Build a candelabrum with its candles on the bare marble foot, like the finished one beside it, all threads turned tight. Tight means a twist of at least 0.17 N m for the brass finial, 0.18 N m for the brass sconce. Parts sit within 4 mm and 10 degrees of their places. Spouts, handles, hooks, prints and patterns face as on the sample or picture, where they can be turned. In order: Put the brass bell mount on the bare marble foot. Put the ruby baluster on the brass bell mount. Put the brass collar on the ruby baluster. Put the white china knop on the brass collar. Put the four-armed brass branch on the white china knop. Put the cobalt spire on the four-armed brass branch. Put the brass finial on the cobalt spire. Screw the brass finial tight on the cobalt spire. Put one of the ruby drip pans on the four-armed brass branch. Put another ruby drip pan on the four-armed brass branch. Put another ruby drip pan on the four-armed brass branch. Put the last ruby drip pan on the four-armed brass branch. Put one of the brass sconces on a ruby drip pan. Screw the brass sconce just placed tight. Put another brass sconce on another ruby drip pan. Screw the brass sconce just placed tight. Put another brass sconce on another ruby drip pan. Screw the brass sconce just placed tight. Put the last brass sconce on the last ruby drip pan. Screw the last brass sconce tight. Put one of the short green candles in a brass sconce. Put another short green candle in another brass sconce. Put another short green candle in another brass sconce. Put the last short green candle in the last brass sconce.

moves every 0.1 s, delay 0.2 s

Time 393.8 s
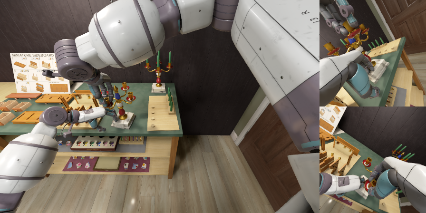C539 R438584362501600500494500600019t521538654i534577655m509578654e549495345 L429629367526593526431536437061t522483653i530401654m506401654e383623233 E476540

R500502502499453502500e542509500
R500501503499458502500t501500500
R499500503499462502500e524511501
R500503503499465501500
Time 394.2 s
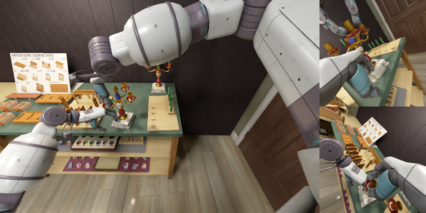C539 R438585361502600500431501573024t520536653i534579655m509580654e567500347 L429629367526593526431536437061t522483653i530401654m506401655e382623233 E476540

R499501504499467501500 Lm500509500
R499502503499468501500 L501517500
R499502503499467501500e504541510
R499502503499467500500
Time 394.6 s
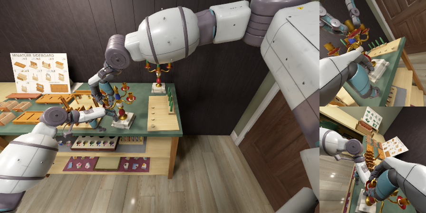C539 R438585362501600501405501531024t521536653i534579655m509580654e575506348 L429630367526593526431536437061t522483653i530401654m506401655e382623233 E476540

R499502503498466500500
R499501503498463500500e484533508
R499503503498459500500
R498502502499460500500t500503500i500497500m500498500
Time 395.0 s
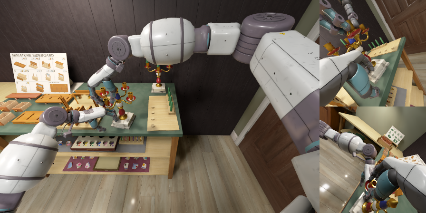C539 R438584362500600501401501485024t521536653i534579655m509580654e574520351 L429629367526593526431536437061t522483653i530401654m506402654e382623233 E476540

R498502502499465500500t500504500i500495500m500496500e467518505
R498501502499475499500t500504500
R498501502499488499500t500504500i500496500m500496500
R499502501499502499500t500499500i499500499m500496500 Lm501508501
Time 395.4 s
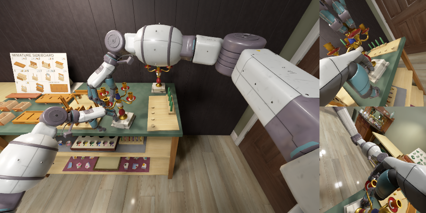C539 R438585362499600500422500437019t521538653i534577655m509578654e564531354 L429629367526593526431536437061t522483653i530401654m506401654e383623233 E476540

R500502502500516499500t501506499i499497499m500499500
R500502502500528499500t502519494i498491497m500494497e525486497
R500502502500537500500t503530489i498485495m499489494
R499501501500541501500m499488494e531471493
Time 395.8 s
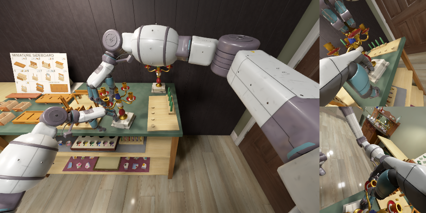C539 R438585362500600500426500433017t521538653i534576654m509575654e563531354 L429629367526593526431536437061t522483653i530401654m506401654e383623233 E476540

R499501501499539501500i497485495
R499501501500536501500t504526490e516464491
R499501501500534501500t504524492i497487496m500489496 Lm500508500
R499501501500533500500t504523492m500490496
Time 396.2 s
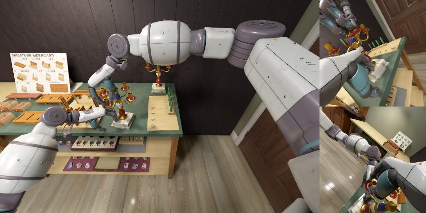C539 R438585362501600500402501483012t520542652i534574654m509575653e574521352 L428630367526593526431536437061t522483653i530401654m506401654e382623233 E476540

R499501501500533500500t504522492
R498501501500533500500t504520493i498489496m499491496
R498501501500534500500t503519494 Lm500508501
R498501501500536500500t503518494m499492496
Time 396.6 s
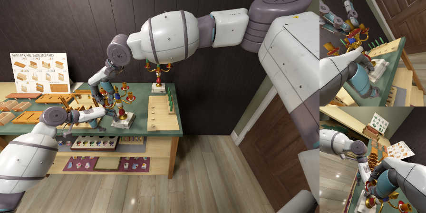C539 R439585362500600499404501529013t521541653i534574655m509575654e575507348 L429629367526593526431536437061t522483653i530401654m506401654e382623233 E476540

R498501501501538499500i498490497m500492497
R498501502501542499500
R498501502500546499500e457484497
R498502502500550499500 Lm500508502
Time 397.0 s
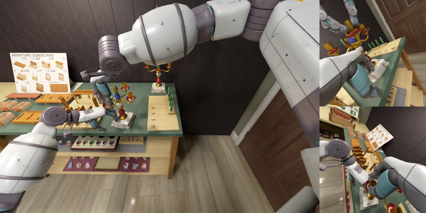C539 R438584361499600499430500571013t521541652i534574655m508575654e570500347 L429629367526593526431536437061t522483653i530401654m506401654e382623233 E476540

R498502502500552498500e442485494
R498502502500553498500
R498502502500551498500e442495492 Lm501509501
R498502502499544498500
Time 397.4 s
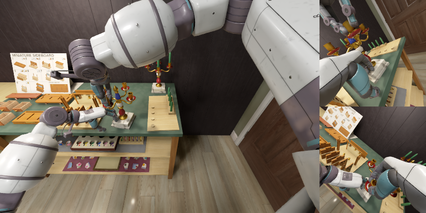C539 R438585362498600499489501599013t521541653i534574655m509575654e552495346 L429629367525593526431536437061t522483653i530401654m505401654e382623233 E476540

R499502502499534497500
R499502502499520498500t503518495m500493497
R499502502500509498500
hold
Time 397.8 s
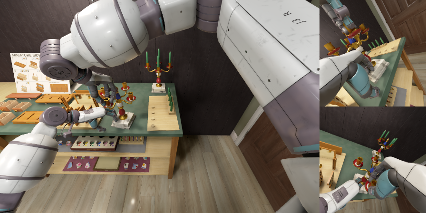C539 R438585362499600500548501588013t521541653i534574655m509575654e535495343 L429629367526593526431536437061t522483653i530401654m506401655e383623233 E476540

hold
Rt503514496i498493498m499495498
R499502501499498500500t501505499i499497499m500498499e501497499
R499502501499489500500t500499500i500501500m500501500e509495500 Lm500509500
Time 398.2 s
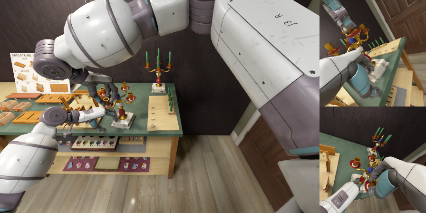C539 R438585362500600500555500584013t521541653i534574655m509575654e532496343 L429629367526593526431536437061t522483653i530401654m506401655e382623233 E476540

R499502501499477500500
R500502502500463500500m500501500e535498505
R500502502500454500500t500499500i500500499
R500501502499449501500t500497500i500502500m500503500e555505507
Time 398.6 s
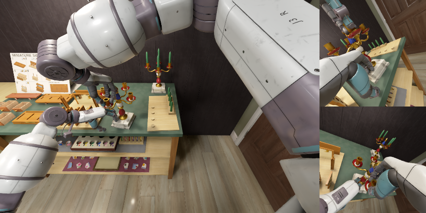C539 R438585361500600500542500591016t521539653i534576655m509576654e535494343 L429630367526593526431537437061t522483653i530401654m506401654e383623233 E476540

R500501502499448501500t499496500i500503500m500503500e557508506
R500501502499448502500t500498500m500503500
R500501502499449502500e552519505
R500502503499454502500i500501500m501500500e542511501
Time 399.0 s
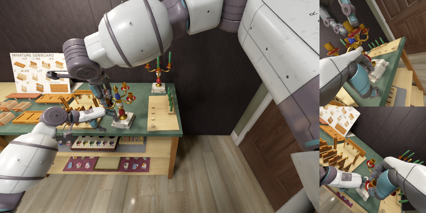C539 R438585361502600500476501597021t521537653i534578655m509579654e554495346 L429629367526593526431536437061t522483653i530401654m506401654e382623233 E476540

R500501504499459502500m500499500e530506499
R499501503499462501500e523511501
R499501503499465501500 Lm501508501
R499503504499467501500i499500500
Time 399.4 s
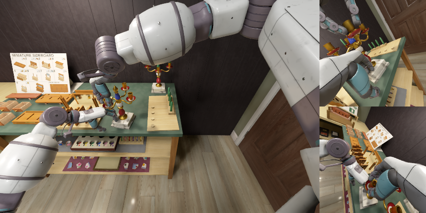C539 R438585361501600500422501563023t521536653i534580655m509580654e570500346 L429629367526593526431536437061t522483653i530401654m506401654e382623233 E476540

R499502504499468501500e511545511
R499502503499467501500e505555513
R500503503498466500500m500501500
R500502504498465500500
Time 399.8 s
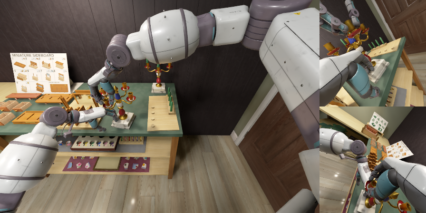C539 R438584361501600501402500520023t521536653i534580655m509579654e576510349 L429629367526593526431536437061t522483653i530401654m506401654e383623233 E476540

R499503502498462500500
R498502502499459500500i500499500e472528507
R498502502499461500500t500504500i500495500m500496500
R498502502499466499500t500505500i500494500
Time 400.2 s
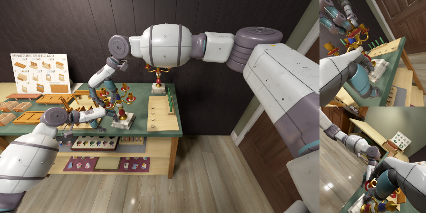C539 R438585362500600500404500471023t521536653i533580655m509580654e573529353 L428630367525593526431536437061t522483653i530401654m506401654e383623233 E476540

R498501502499477499500i500494500m500495500e476508502 Lm500508501
R499502502499489499500t500501500i500498500m500499500 L501516500
R499502502499504499500t501511497i499494498m500496498
R499502502499517499500t502522493i498490496m499492496
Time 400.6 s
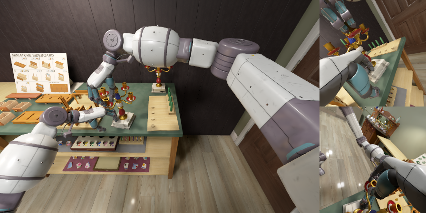C539 R438584362499600500426499433017t521538653i534576655m509577654e562535354 L429629367526593526431536437061t522483653i530401654m506401654e383623233 E476540

R499501502500529499500t502519494i499492497m500494497e525484497
R500501501500538499500t502517495
R500501501500541500500i499492497m500494498
R499501501500539501500t503518494i498490496m499493497e525470493
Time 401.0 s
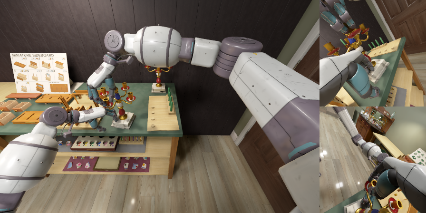C539 R438585362500600499416500445014t521540653i534574655m509575653e566532354 L429629367526593526431536437061t522483653i530401654m506401654e382623233 E476540

R499501501500536501500t503521493m499491497
R499501501500535501500
R499501501500535500500t504522492i498488496m500490496e502465492
R499501501500534500500
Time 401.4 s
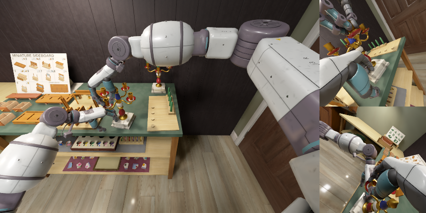C539 R438585362501600500400501497013t521541653i534574654m509575653e575521351 L429630367526593526431536437061t522483653i530401654m506401654e382623233 E476540

R498501501500534500500e493480496
R498501501500535500500
R498501501500537499500
R498501501500541499500t503521493e471485499
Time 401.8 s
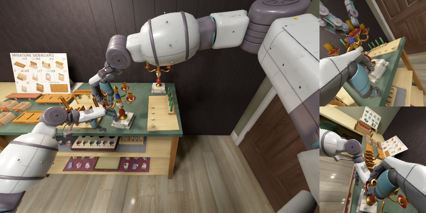C539 R439585362500600499410500543013t521541653i535573654m509575654e576509349 L429629367526593526431536437061t522483653i530401654m506401654e383623233 E476540

R498501501500546499500
R498501501501551499500e452481497
R498501502500552498500
R498501502500553498500t503520494i497489497m499491497e441485494
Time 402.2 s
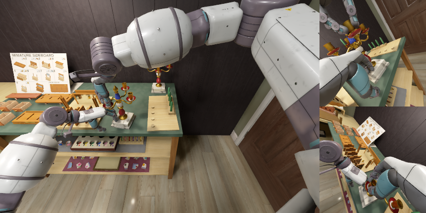C539 R438585361499600498447501585013t521541653i535573654m509575654e566505348 L429629367526593526431536437061t522483653i530401654m506401654e382623233 E476540

R498501502500553498500
R498501501500548497500
R499502501500540497500t503519494i498490496m500493497e457503495
R499501501500527498500t503517494i498490496
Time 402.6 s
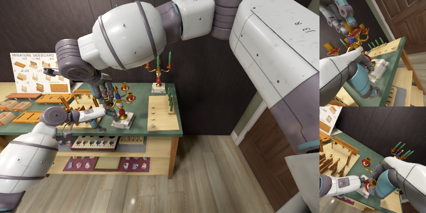C539 R438585362498600499516501599013t521541653i534573655m509575654e546500347 L429629367526593526431536437061t522483653i530401654m506401654e383623233 E476540

R499501501500514498500t503516495i498491497m500494498
Rt503515495
Rt502516495
hold
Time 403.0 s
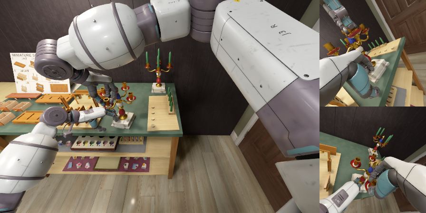C539 R438585361500600500554500584013t522541653i534574655m509575654e534501345 L429629367526593526431536437061t522483653i530401654m506401654e383623233 E476540

Rt502513497i498492498m500495498 Lm500507501
Rt501505499i499497499m500498499
R500502502t500499500i500500499m500501500
Ri500501500
Rt500499500m500501500
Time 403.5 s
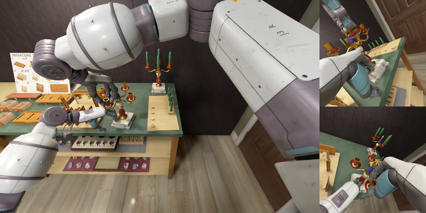C539 R438585361501600500555500584014t522540653i534575655m509576654e533501345 L429629367526593526431536437061t522483653i530401654m506401654e383623233 E476540

Ri500501500m500501500 Lm501507501
Rt500498500i500502500m500503500
Rt500497500i500503500m500504500
Ri500503500m500502500
Rt500499500
R499501503500499500500i499501500
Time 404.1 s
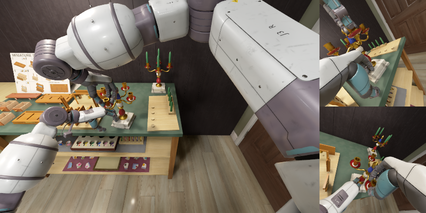C539 R438585361501600500555500584021t522537653i535578655m509579654e533501345 L429629367526593526431536437061t522483653i530401654m506401654e383623233 E476540

R499501503500490500500 Lm500507501
R499501502499479501500e521495502
R500502502499465501500
R500501502500455501500i500500499e546498505
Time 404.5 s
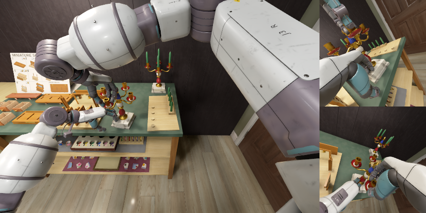C539 R438585362501600500547500588023t522536653i534580655m509580654e534501346 L429629367526593526431536437061t522483653i530401654m506401654e383623233 E476540

R500502502500449501500
R500501502500447501500e557508505
R501501502500447501500
R500500502499448501500e551514502
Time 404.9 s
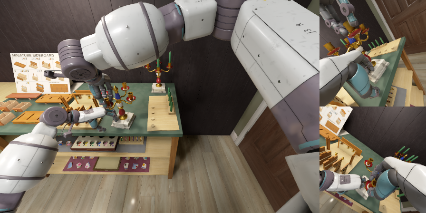C539 R438585361501600500487501599023t522536653i534580654m509580654e550500347 L429629367526593526431536437061t522483653i530401654m506401654e383623233 E476540

R500501503499453502500e542509499
R500502504499458502500
R499501503499461502500e524511500
R499501503499463501500
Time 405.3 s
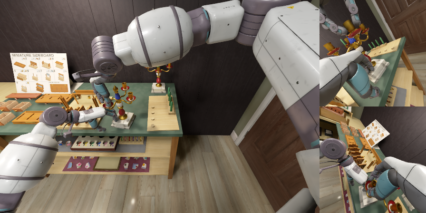C539 R438584361501600500427501569023t522536653i534580654m509580654e568504348 L429629367526593526431536437061t522483653i530401654m506401654e382622233 E476540

R499501504499465501500 Lm500508501
R499502503499466501500
R499502503499466501500
R500502503499466501500
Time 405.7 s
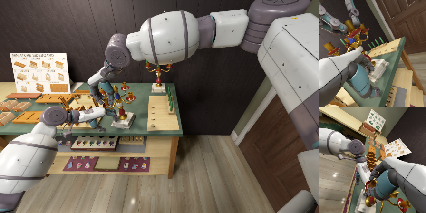C539 R438584361501600501405501530023t522536653i534580654m509580654e576510349 L429629367526593526431536437061t522483653i530401654m506401654e382623233 E476540

R499503503498465500500
R499503503499462500500
R498502503499458500500t499501500i500501500
R498502503499460500500t499504500i500497500m500496500e466523506
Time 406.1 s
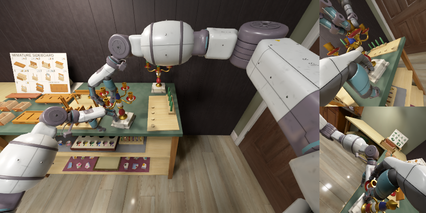C539 R438584362500600500403500477023t522536653i534580654m509580654e575523352 L429629367525593526431536437061t522483653i530401654m506401654e382623233 E476540

R498502502499466499500t500505500
R498502501499478499500t500505500i500496500m500496500
Rt500500499i500496500m501500500
R499502502499505499500t500500499i500496500m500501500
